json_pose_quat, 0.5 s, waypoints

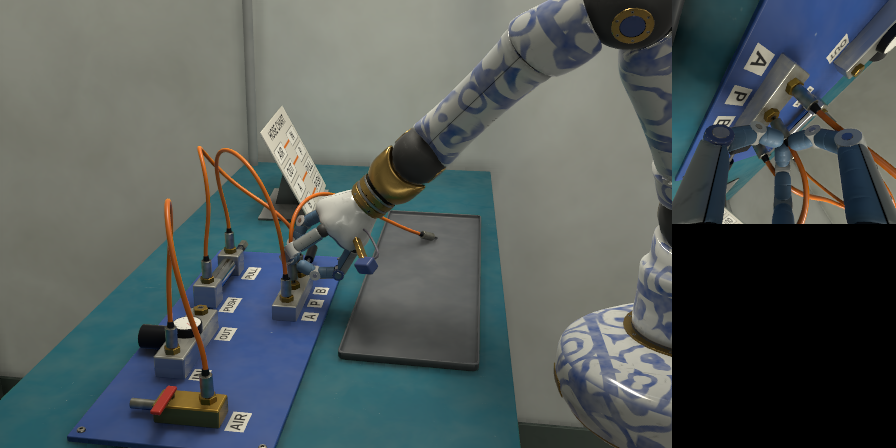R 607 -10 65, 71 -6 -70, 70 12 71, 8, tips 0 -10 130, 6 11 131, -13 5 136. Base. Camera 385 995 497, 15 -93 -34, -99 -15 0
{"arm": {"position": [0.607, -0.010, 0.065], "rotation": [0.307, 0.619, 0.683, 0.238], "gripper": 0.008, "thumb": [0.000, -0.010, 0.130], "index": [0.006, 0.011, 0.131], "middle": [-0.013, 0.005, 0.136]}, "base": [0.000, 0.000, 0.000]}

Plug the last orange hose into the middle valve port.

{"arm": {"position": [0.610, -0.011, 0.069], "rotation": [0.306, 0.620, 0.683, 0.234], "gripper": 0.000, "thumb": [0.000, -0.009, 0.130], "index": [-0.001, 0.000, 0.127], "middle": [0.001, 0.000, 0.127]}}
